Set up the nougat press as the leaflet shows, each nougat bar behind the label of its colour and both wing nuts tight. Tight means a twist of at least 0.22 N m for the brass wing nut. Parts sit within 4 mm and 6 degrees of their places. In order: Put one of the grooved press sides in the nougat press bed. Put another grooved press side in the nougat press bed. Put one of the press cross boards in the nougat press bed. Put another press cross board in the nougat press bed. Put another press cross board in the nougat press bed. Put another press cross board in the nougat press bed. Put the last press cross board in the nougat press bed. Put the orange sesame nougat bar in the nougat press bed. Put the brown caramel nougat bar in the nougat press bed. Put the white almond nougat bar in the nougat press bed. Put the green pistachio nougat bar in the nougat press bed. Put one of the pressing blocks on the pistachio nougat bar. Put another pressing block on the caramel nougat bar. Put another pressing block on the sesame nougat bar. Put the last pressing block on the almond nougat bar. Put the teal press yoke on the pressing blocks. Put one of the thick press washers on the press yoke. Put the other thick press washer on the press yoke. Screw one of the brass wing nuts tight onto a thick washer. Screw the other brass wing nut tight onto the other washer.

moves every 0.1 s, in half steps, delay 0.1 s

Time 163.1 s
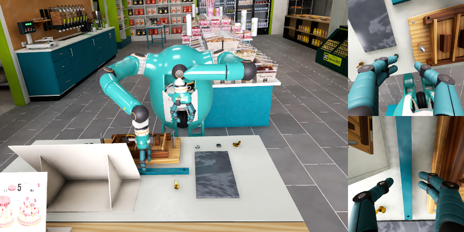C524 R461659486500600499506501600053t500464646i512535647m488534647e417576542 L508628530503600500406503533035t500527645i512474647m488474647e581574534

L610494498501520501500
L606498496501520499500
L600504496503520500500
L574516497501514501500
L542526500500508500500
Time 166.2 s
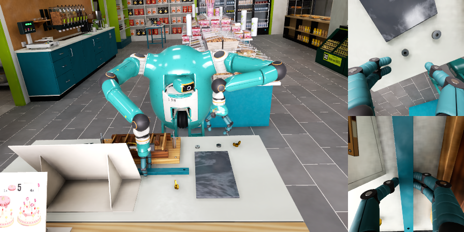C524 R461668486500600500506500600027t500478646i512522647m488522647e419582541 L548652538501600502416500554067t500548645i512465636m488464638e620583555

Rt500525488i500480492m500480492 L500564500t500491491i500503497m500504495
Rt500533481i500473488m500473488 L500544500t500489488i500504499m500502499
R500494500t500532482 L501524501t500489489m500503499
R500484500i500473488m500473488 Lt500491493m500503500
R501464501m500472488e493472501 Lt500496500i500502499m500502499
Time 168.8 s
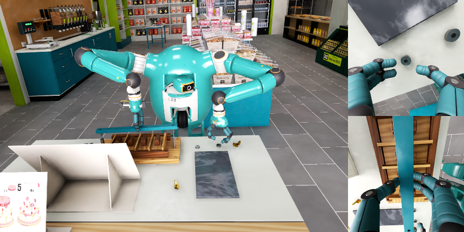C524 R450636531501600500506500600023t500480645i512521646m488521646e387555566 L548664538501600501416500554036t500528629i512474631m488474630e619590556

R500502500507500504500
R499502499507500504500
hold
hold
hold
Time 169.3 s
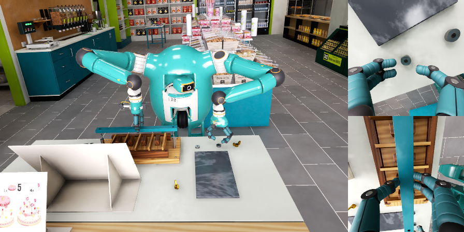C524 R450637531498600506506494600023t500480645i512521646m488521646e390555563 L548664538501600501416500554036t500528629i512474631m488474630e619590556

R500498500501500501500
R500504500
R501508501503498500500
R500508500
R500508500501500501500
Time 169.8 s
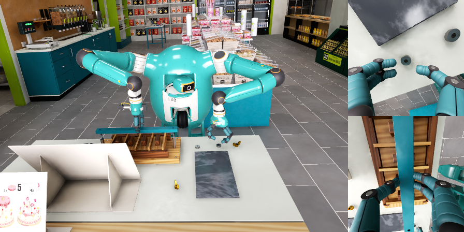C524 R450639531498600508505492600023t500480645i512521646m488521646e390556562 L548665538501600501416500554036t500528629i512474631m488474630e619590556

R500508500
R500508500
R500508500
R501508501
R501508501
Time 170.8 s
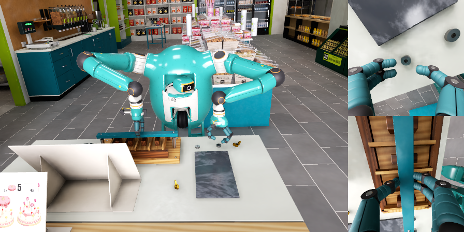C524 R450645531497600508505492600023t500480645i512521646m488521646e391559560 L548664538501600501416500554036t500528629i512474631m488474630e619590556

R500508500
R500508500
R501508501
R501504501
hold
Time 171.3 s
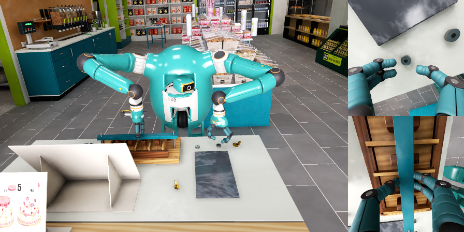C524 R450648531497600508505492600023t500481644i512521646m488521646e391561560 L548664538501600501416500554036t500528629i512474631m488474630e619590556

hold
Rt500531485i500472488 L499510499
L499520499499502501500
L499528499497502500500
L500528500
R500502500 L499524501
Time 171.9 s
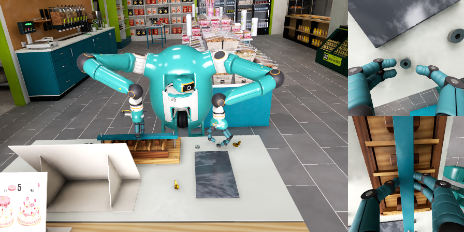C524 R450648531497600508505492600023t500480645i512521646m488521646e391561560 L548668538501600500416500555036t500528629i512474631m488474630e618593556

L500516500
L501508499
hold
L500500500
hold
R500504500t500524489i500478491m500478491 Lt500495500i500504500m500504500
Rt500508497i500492498m500492498 L500502500i500505500m500505500
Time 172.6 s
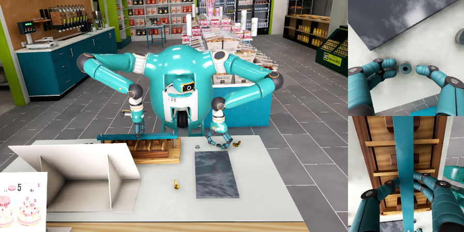C524 R450648531497600508505492600023t500480645i512521646m488521646e391561560 L548672538501600500416501555036t500527629i512474631m488474630e618595556

R500502500t500499500i500501500m500501500 Lt500495500i500505500m500505500
Rt500498500i500502500m500502500 Li500505500m500505500
R500498500t500497500i500503500m500503500 Li500505500m500505500
R500482500500504500500t500496500i500503500m500503500 L501502499t500498500i500505500m500505500
R500466500500510500500t500490500i500507500m500508500e497476508 Lt500497500i500505500m500505500
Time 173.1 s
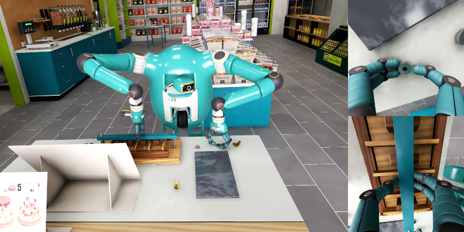C524 R450648531497600508505492600029t500477645i512524647m488524647e391561560 L548672538501600500416501555023t500522629i512481630m488481630e618595556

R500472500500528500500t500492501e497480508 Lt500497500i500505500m500505500
R500484500500548503500m500504500e497490506 Lt500501500i500502500m500505500
R499490499500558503500e503490503 Lt500499500m500500499
R500492497500558503500 Lt500497499i500501499m500501499
R500490500500558503500 Lt500495498i500503498m500502498
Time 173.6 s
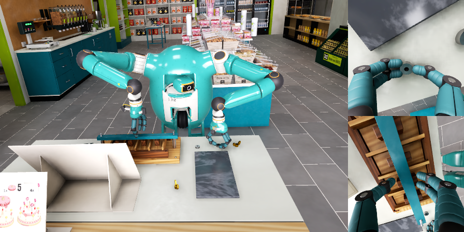C524 R450642531498600509531492595045t500468646i512530647m488531647e390557562 L548672538501600500416501555018t500521629i512485631m488486631e618595556

R500490500499558501500
R500490500497558503500 Lt500494498i500505498m500504498
R500490500499560504500
R500492500499560504500e501486504 L500496500
R500492500497560503500e499486507 L497486500
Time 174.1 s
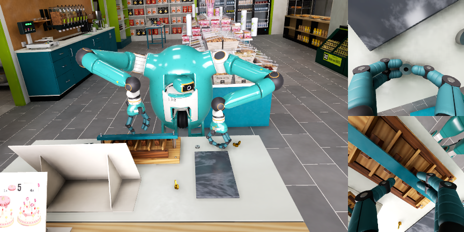C524 R450639531501600508581495559045t500468646i512531647m488531647e389555563 L548673538501600500416501555017t500519629i512485630m488486630e618595556

R500490500497558503500e499488507 L490468499
R500492500497558503500e496490507 L477454497
R500490500497558503500e497492506 L451444493
R499492501497558503500e500488506 L425442490
R500490500497558503500 L410440486
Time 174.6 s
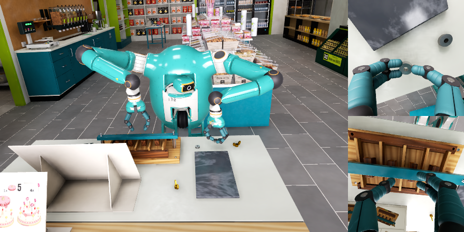C524 R450637531502600505600498507045t500468646i512531647m488531647e389552565 L542663537501600500416501555016t500519629i512485630m488485630e614592552

R500492500497558503500 L405446487
R500492500497556503500 L404450488
R500490500496550501500 L404452488
R500486500496536501500 L401452486
R500484500499522501500 L401454486499500501500
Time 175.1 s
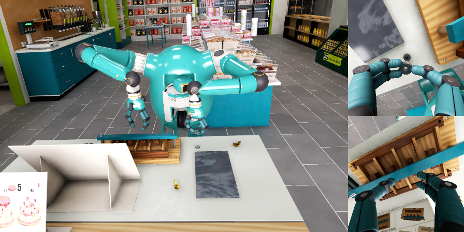C524 R450634531501600501589500455045t500468646i512531647m488531647e389549566 L517648534501600500417501555016t500519629i512485630m488485630e591589538

R500488500500510500500 L402460487
L410468488
L436490493
L463512494
L486514497
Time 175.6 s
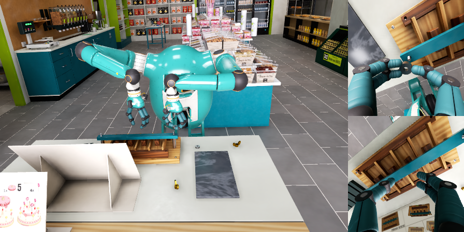C524 R450632531501600500584500446045t500468646i512531647m488531647e389548567 L493639530501600500417501555016t500519629i512485630m488485630e567585532

R501500501
hold
hold
L500502500
L501506501
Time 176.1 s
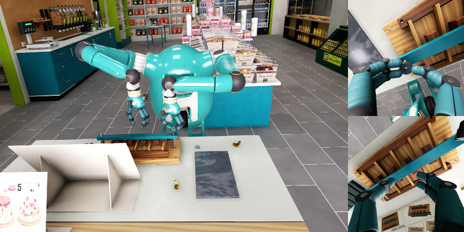C524 R450632531501600500584500446045t500468646i512531647m488531647e389548567 L491641530500600500417501555016t500519629i512485630m488485630e565586532

L503508503497500500500
L504510501
L504510501
L501510501
L500512500
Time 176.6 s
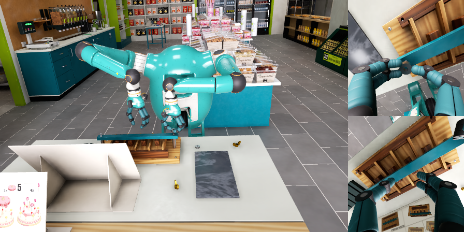C524 R450632531501600500584500446045t500468646i512531647m488531647e389548567 L492643530501600498416501555016t500519629i512485630m488485630e566587532

L500512500
L500512500
L499510501
L499510501
L500512500t500496499i500506497m500505498
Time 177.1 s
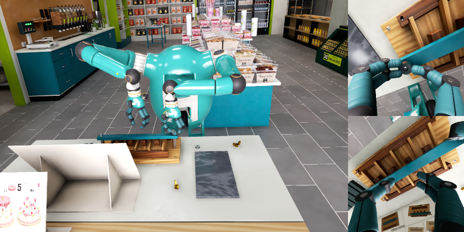C524 R450632531501600500584500446045t500468646i512531647m488531647e389548567 L491646530500600498416501555016t500519629i512485631m488485630e566589532

L501510501
hold
L500500500
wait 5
Rt500499500i500501500m500501500
Rt500492502i500508502m500508502
Rt500482503i500522503m500522503
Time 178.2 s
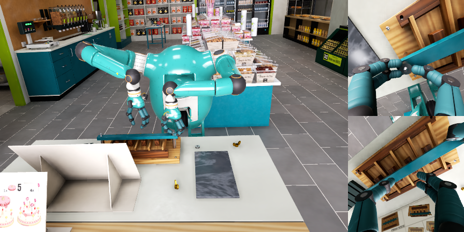C524 R450632531501600500584500446045t500468646i512531647m488531647e389548567 L492648530500600499416501555016t500519629i512485630m488486630e566590533

Rt500466501i500530501m500534501
Rt500467499i500529499m500533498
Ri500523496m500522496
Rt500489497i500514497
Rm500504499
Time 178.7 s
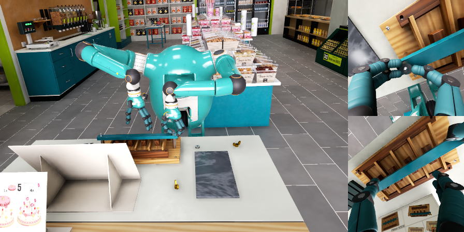C524 R450632531501600500584500446122t500429647i512567648m488570648e389548567 L492648530500600499416501555016t500519629i512485630m488486630e566590533

hold
Rt500504499i500495500m500494500 Lt500497499i500504498m500503499
Rt500512500i500488500m500488500 Lt500499500i500501500m500501500
Rt500512500i500488500m500489500 L500498500t500501500i500499500m500499500
Rt500509500i500489500m500489500 L500496500t500502500i500498500m500498500
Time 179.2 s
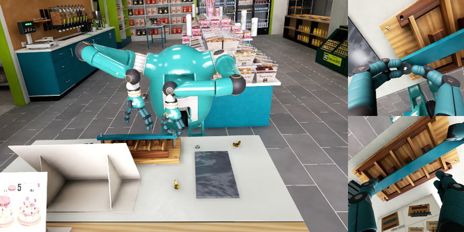C524 R450632531501600500584500446118t500431646i512567647m488567647e389548567 L492648530500600499416501555017t500519629i512485631m488486631e566590533

Rt500506500i500489500m500489500 L500490500t500504500i500496500m500496500
Rt500505500i500489500m500489500 L501472501500496500500t500505500i500495500m500494500
Rt500506500i500489500m500489500 L506458500500488500500t500506500i500491500m500491500
Rt500507500i500489497m500489497 L523458497500470500500
Rt500508499i500489492m500489492 L540468497500452500500m500495500
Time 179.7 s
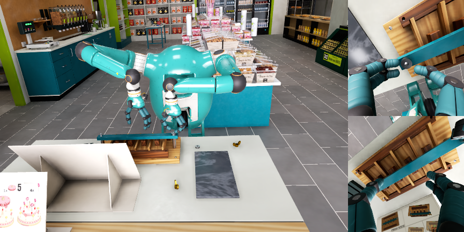C524 R450632531501600500584500446091t500443646i512551647m488551647e389548567 L492643530500600498415501553027t500524629i512480631m488480631e567587532

Rt500508499i500487486m500488486 L550474496500442500500
Rt500509497i500488487m500488487 L554480497500440500500
Rt500509494i500489492m500489492 L554484497500440500500
Rt500509490i500497497m500497497 L554486497500440500500
Rt500512487i500497499m500497499 L557488497500440500500
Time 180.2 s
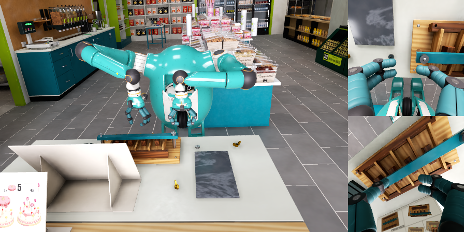C524 R450632531501600500584500446055t500457643i512530632m488530632e389548567 L505635530501600498400501501037t500528629i512474631m488474631e579583534

Rt500510490m500498499 L558488496500440500500
Rt500508495i500498500 L557490497501440501500
R506500500t500499504m500498500 L557490497501440501500
R525502503t500497504i500496499m500496499 L557490497500440500500
R551504503t500499498i500499500m500499500 L558492496500440500500
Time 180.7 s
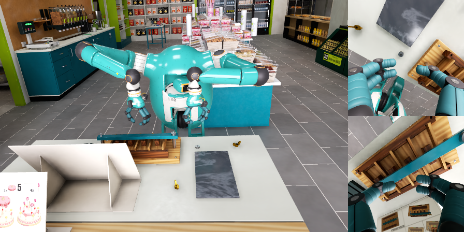C524 R450632531501600500584500446039t500471630i512527631m488527630e389548567 L519632529500600499413500452037t500528629i512474631m488474631e595582538

R575506504t500502496 L558492496500440500500
R593508506e571496444 L558492496500440500500
R602508506t500503499i500501500e579496444 L557490497500440500500
R602508506e586500448 L557492497500440500500
R603508507t500502500e589502454 L558494496500440500500
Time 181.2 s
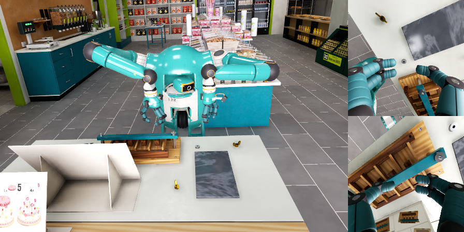C524 R471634533500600501584500446038t500471630i512525631m488525630e405548554 L537629528500600499459499409037t500528629i512474631m488474631e609579546

R602510506e589504459 L558494496500440500500
R602516506e593510464 L559496497500440500500
R600520507 L557496497499442501500
R598528507499500499500 L555498496499444501500
R592540507 L548506497500450500500
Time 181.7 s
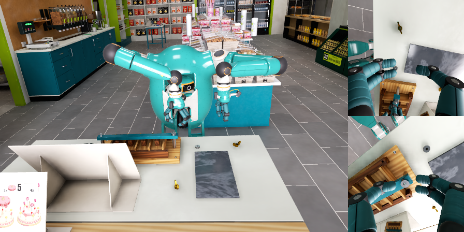C524 R500637535500600501584500446036t500472630i512526631m488525630e431550543 L553628527500600499515499401037t500528629i512474631m488474631e621575557

R582556506 L533516499500464500500
R569570504e578546488 L516522499500478500500
R548582503e562550492 L506516500
R530582502 L501504499500498500500
R514566500 L499498499
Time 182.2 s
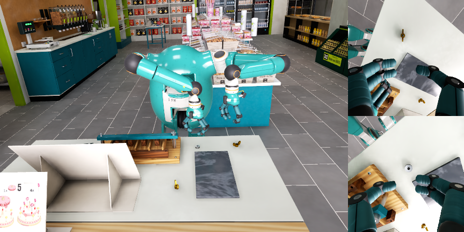C524 R520654537500600501584501446036t500472630i512526631m488525630e453562539 L560632527500600499543499410037t500528629i512474631m488474631e626576563

R503548500
R500524500
hold
hold
hold
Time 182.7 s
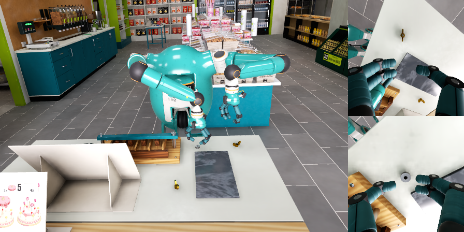C524 R522665537501600501584500446036t500472630i512526631m488525630e457570539 L560632527500600499543499410037t500528629i512474631m488474631e626575563

Lt500502503i500498502m500497502
Lt500511511i500487511m500486511
Lt500526516i500469516m500469516
Lt500539512i500462512m500462512
Lt500535505i500468504m500469504
Li500483500m500483500
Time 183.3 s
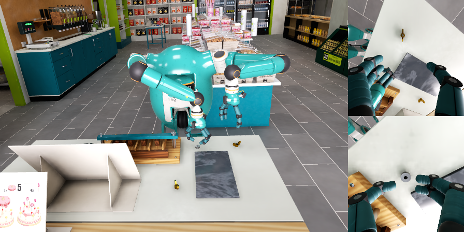C524 R522665537501600501584500446036t500472630i512526631m488525630e456570539 L560632527500600499543499410106t500561647i512438647m488438647e626575563

Li500493499m500493499
hold
Lm500499500
R500506500
R499516501500502500500
R499524501
R499528501500502497500
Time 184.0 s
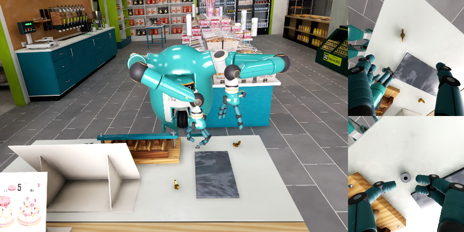C524 R522667537501600501584500446036t500472630i512526631m488525630e457571539 L560632527500600499543499410126t500575646i512426646m488426647e626575563

R500526500
R500520500
R500514500
hold
hold
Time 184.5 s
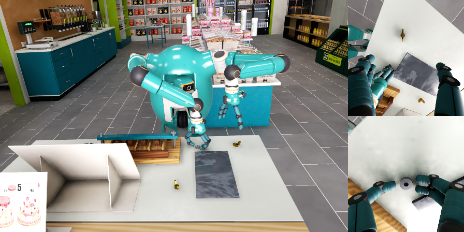C524 R522673537502600501583499445036t500472630i512526631m488525630e457575538 L560632527500600499543499410126t500575646i512426646m488426647e626575563

Rt500501500i500499500 L501504501t500499500i500501500m500501500
R500500500t500505500i500495500m500495500 L511518509t500491500i500510500m500509500
R500502500 L523536517t500488500i500512500m500512500
Rt500504500i500495500 L531556526t500490500i500511500m500511500
Rt500503500i500495500m500495500 L537570531t500492500i500511500m500511500
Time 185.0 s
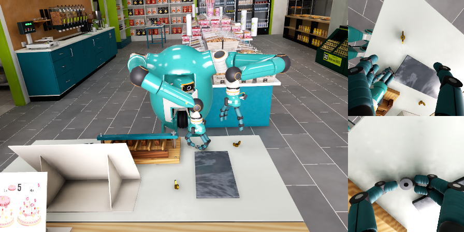C524 R522673537502600501583499445031t500475630i512523631m488523630e457575538 L562634528500600499543499410120t500569646i512433647m488432647e628576566

Ri500495500 L538576530t500494500i500512500m500511500e524508538
Rt500503500i500495500m500495500 L534574526500502500500t500494499i500512500m500511500
Rt500503500i500495500m500495500 L521560518t500494499i500511500m500511500
Rt500504500i500495500m500495500 L510546510t500493500i500512500m500511500
Rt500499500i500499500m500501500 L503522503t500492500i500512500m500511500
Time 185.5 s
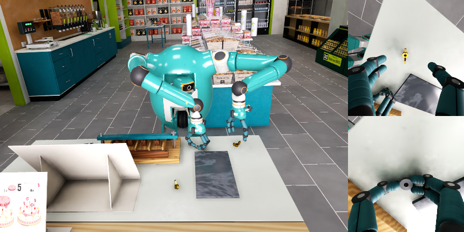C524 R522673537502600501583499445019t500480629i512516631m488516630e457575539 L571655536500600499543499410087t500556646i512453647m488451647e634580574

Rt500501499i500499499m500499499 Lt500491500i500512500m500511500
Rt500503498i500498498m500498498 L500500500t500491500i500512500m500512500
Rt500505498i500497498m500496498 Lt500491500i500511500m500512500
Lt500491500i500505500m500506500
Rt500505498i500496498m500495499 Lt500489500i500504500m500506500
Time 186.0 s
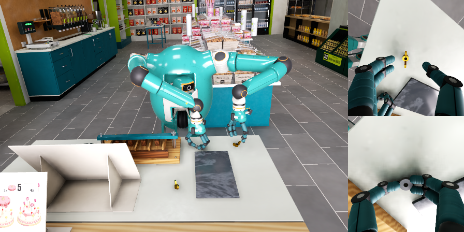C524 R522673537502600501583499445017t500481629i512515630m488515630e457575539 L572658536500600499543499410056t500543646i512470647m488468647e634581574

R500494500 Lt500488500
R500486500 Lt500498499i500503499m500503499
R500466500e496472499 Lt500496499i500505499m500505499
R496444501e489456500 Lt500498500i500501500m500501500
R486422503e475444503 Lt500494500i500502500m500502500
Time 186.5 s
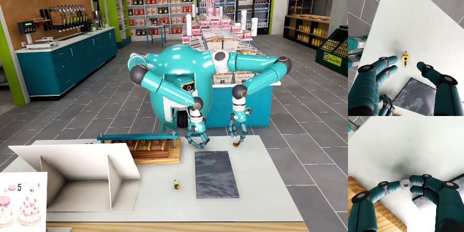C524 R522669537502600500583499445016t500481629i512515630m488515631e456573538 L571658536500600499543499410040t500532645i512475646m488475646e634581574

R473408504e459434507 Lt500498500i500498500m500498500
R450412510e441436508 Lt500498500i500498500
R431422512e424440511
R415442517e412452517
R402458518e405460524
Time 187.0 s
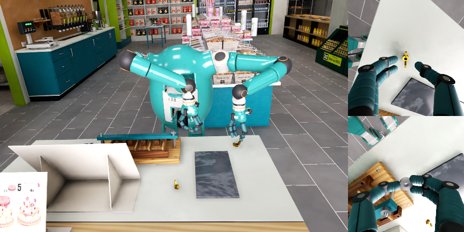C524 R511647539502600500583498445016t500481629i512515630m488515631e443556540 L572658536500600499543499410036t500527645i512475646m488474646e634581574

R395476519e401472528
R392488519e401482534
R392492517
R392492514501500501500
R391496510
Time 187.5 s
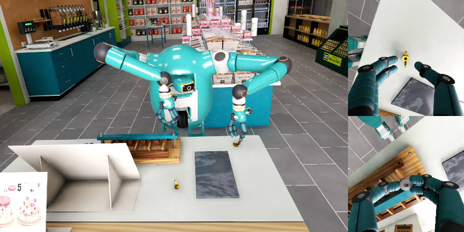C524 R483640544503600500583498445016t500481629i512515630m488515631e414548549 L572657536500600499543499410036t500527645i512474646m488474646e634581574

R390496505
R393496500501500501500t500504499m500495497e412498573
R391494495e419498580
R393492491e428504583
R393496488e439508580
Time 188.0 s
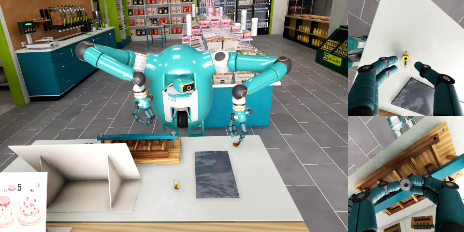C524 R452638544502600500583498445017t500481629i512514630m488515631e388548568 L571658536500600499543499410036t500527645i512474646m488474646e634581574

R391496481
R393496480501500501500
R393494477
R393498477
R397502476
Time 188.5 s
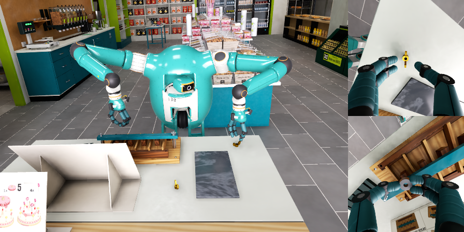C524 R423637539502600501584499445017t500481629i512514630m488515631e373552589 L571658536500600499543499410036t500527645i512474646m488474646e634581574

R405510478
R435520486
R465528493
R486520497
hold
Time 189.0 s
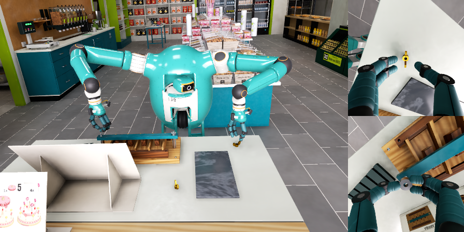C524 R402641534502600501584499445017t500481629i512514630m488515631e370555596 L571658536500600499543499410036t500527645i512474646m488474646e634581574

hold
hold
R501502499
R501506496499500501500
R503508494497500503500
R503510497
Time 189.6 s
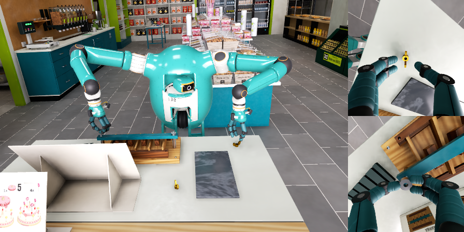C524 R401642534501600500584499445017t500481629i512514630m488515631e370555595 L572658536500600499543499410036t500527645i512474646m488474646e634581574

R501512499
R500512500
R500510500
R500510500e501496493
R500512500
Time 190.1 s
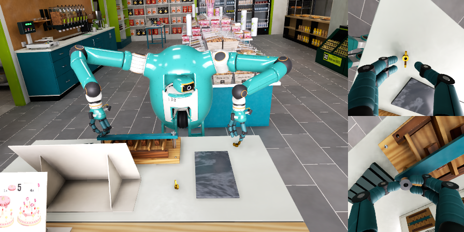C524 R402645533501600499584499445017t500481629i512514630m488515631e370556594 L571658536500600499543499410036t500527645i512474646m488474646e634581574

R500510500
R500512500
R500508500i500497499m500494496
hold
R500502500
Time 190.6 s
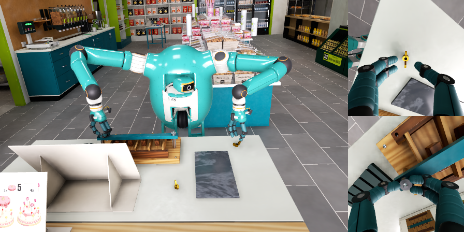C524 R402648533501600499584499445017t500481629i512514630m488515630e371556593 L571658536500600499543499410036t500527645i512474646m488474646e634581574

hold
hold
R500500500t500503499i500498499m500497498 L499514496t500495500i500504500m500505500
R500498500t500501500i500499500m500499500 L496528493501500499500
R500496500t500499500i500501500m500501500 L496538496t500495500i500504500
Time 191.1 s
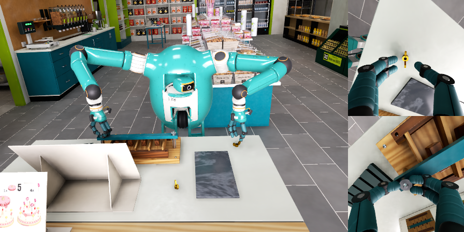C524 R402648533501600499584499445017t500481629i512514630m488515630e371556593 L571659536500600499543499410034t500526645i512475646m488475646e633582574

R500492500t500497500i500503500m500503500 L499540499t500495500i500504500m500505500
R500476500t500496500i500504500m500504500 L500536500t500496500i500504500m500505500
R503458497t500493500i500509500m500508500 L500526500t500496500i500504500m500505500
R517444483i500509500m500508500 L500512500500500500500t500496500i500504500m500505500
R534440469t500497500 L500504500t500496500i500504500m500504500
